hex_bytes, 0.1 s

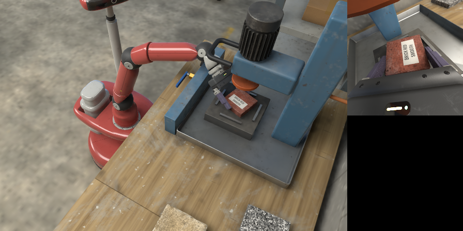R 254 907 741, 58 50 -65, -75 0 -66, 100. Camera 1849, 0 81 59, 100 -1 0

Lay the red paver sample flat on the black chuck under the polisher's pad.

7D680181E8098018022F0
